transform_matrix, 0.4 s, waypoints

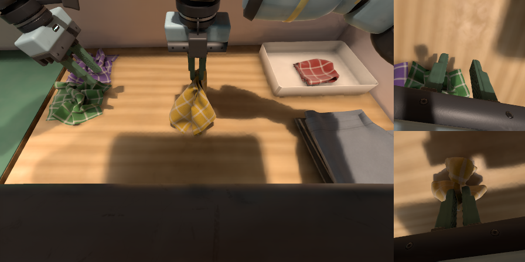R 495 0 963, 3 1 -100, 1 -100 -1, 10. L 512 268 949, 0 -25 -97, -100 0 0, 33. Base. Head 0 62. Camera 201 0 1219, 47 0 -88, 0 -100 0
right matrix: 1.000 0.012 0.026 0.495 0.012 -1.000 0.012 0.000 0.026 -0.011 -1.000 0.963; gripper: 0.010
left matrix: -0.003 -1.000 -0.004 0.512 -0.969 0.004 -0.248 0.268 0.248 0.003 -0.969 0.949; gripper: 0.033
base: 0.000 0.000 0.000
head: -0.001 1.080

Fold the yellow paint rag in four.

right matrix: 0.999 0.011 -0.041 0.539 0.012 -1.000 0.017 0.000 -0.041 -0.017 -0.999 0.923; gripper: 0.006
